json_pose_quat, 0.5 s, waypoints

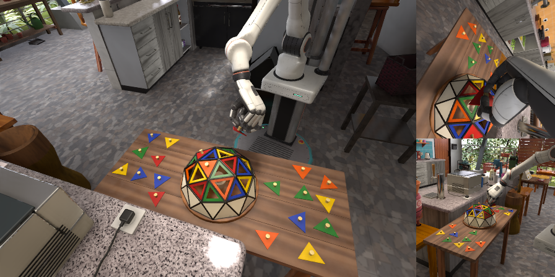R 674 18 227, 43 -20 -88, 5 98 -20, 1, tips 24 49 154, 26 80 157, 9 63 91, -14 60 82, -31 58 74. Base. Camera 1236 294 789, -56 -44 -70, -58 81 -4
{"arm": {"position": [0.674, 0.018, 0.227], "rotation": [0.223, 0.002, 0.969, -0.101], "gripper": 0.001, "thumb": [0.024, 0.049, 0.154], "index": [0.026, 0.080, 0.157], "middle": [0.009, 0.063, 0.091], "ring": [-0.014, 0.060, 0.082], "little": [-0.031, 0.058, 0.074]}, "base": [0.000, 0.000, 0.000]}

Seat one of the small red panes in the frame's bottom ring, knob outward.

{"arm": {"position": [0.675, 0.053, 0.139], "rotation": [0.246, -0.086, 0.953, -0.156], "gripper": 0.000, "thumb": [0.024, 0.053, 0.153], "index": [0.026, 0.077, 0.155], "middle": [0.009, 0.063, 0.092], "ring": [-0.014, 0.059, 0.082], "little": [-0.030, 0.057, 0.075]}}
